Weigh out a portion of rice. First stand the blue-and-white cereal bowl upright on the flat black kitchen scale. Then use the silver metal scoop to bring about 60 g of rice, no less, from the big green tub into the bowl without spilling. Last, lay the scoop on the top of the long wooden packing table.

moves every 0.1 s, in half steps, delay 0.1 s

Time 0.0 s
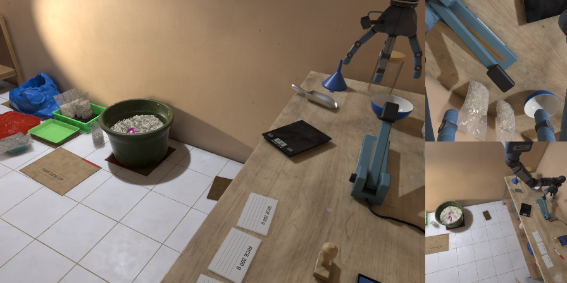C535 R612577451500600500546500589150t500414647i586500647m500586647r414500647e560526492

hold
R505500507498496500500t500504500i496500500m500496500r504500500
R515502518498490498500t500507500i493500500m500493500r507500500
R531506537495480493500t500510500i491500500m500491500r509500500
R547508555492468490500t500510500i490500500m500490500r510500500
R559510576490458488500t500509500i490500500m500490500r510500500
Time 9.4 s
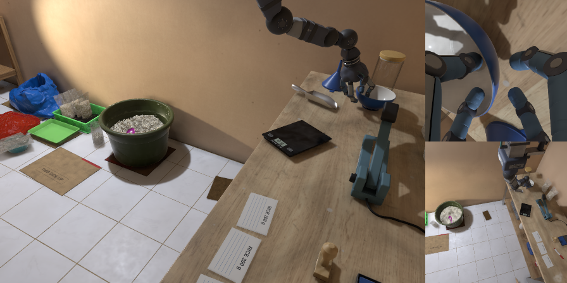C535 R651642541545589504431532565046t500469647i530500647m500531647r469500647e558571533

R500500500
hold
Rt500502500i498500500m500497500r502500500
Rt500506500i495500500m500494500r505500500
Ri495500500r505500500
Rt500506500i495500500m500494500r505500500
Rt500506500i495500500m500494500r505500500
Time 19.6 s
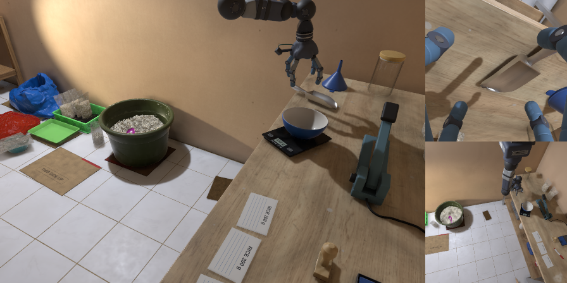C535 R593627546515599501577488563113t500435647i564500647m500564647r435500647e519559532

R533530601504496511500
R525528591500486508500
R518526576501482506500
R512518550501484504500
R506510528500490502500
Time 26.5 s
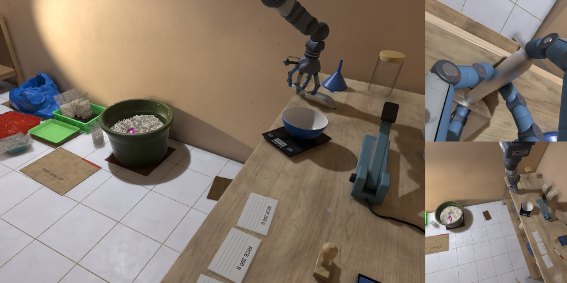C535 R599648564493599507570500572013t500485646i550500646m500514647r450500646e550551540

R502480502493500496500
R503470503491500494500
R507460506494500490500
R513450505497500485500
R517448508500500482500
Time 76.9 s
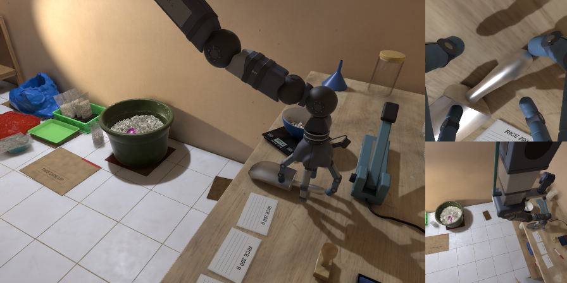C535 R569648410509600495454500411090t500447647i553500647m500553647r425500647e506567443

hold
Rr497500500
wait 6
Rr500499500
hold
hold
Rr501500500
hold
R500496502e497496503
R500484502e497484503
R500468500r501500500e497470503
R500454498r502500500e498464502
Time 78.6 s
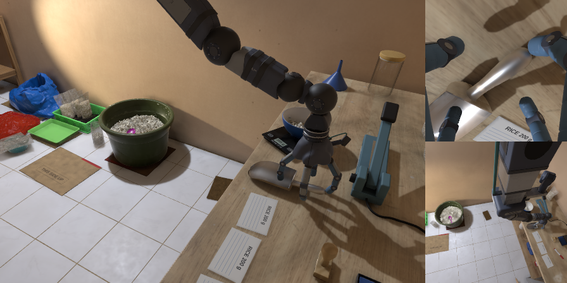C535 R569644410509599495454500411090t500447647i553500647m500553647r424500646e506564443

R500448500r503500500e495464503
R500450500r503500500e498462502
R500456500r503500500e500458500
R500460500r503500500e502458500
R500460500r503500500e500458500
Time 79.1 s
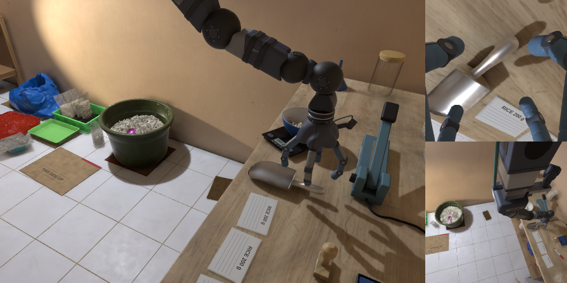C535 R569632410509599495454500411090t500447647i553500647m500553647r428500646e505553443

R500460500r503500500e500458500
R500460500r503500500e502458500
R500460500r503500500e500458500
R500460500r503500500e500458500
R500458500r503500500e500458500
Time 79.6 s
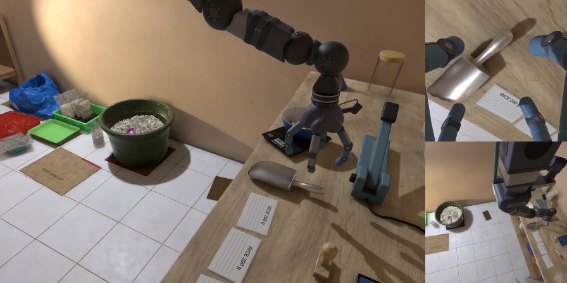C535 R569621410509599495454500411090t500447647i553500647m500553647r432500646e505542443

R500460500r503500500e502456500
R500468500r503500500e504454499
R500480500r503500500e504464499
Rr503500500
Rr503500500
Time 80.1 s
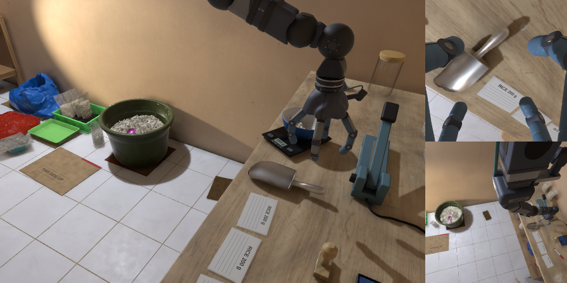C535 R569614410509599495454500411090t500447647i553500647m500553647r436500646e506533443

Rr503500500
Rr503500500
Rr503500500
Rr503500500
Rr504500500
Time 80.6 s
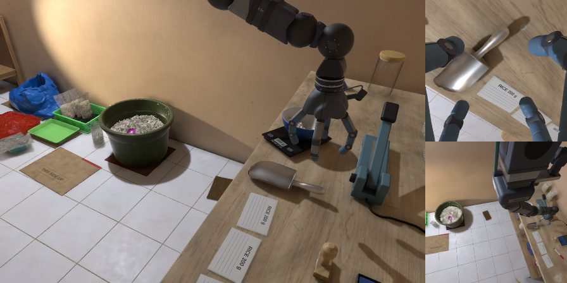C535 R569614410509599495454500411090t500447647i553500647m500553647r440500646e506533443

hold
Rr503500500
Rr503500500
Rr503500500
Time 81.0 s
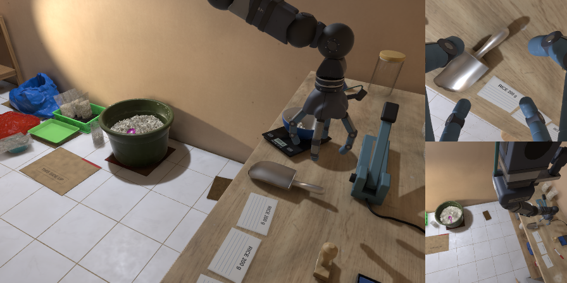C535 R569614410509599495454500411090t500447647i553500647m500553647r444500646e506533443

Rr503500500
done
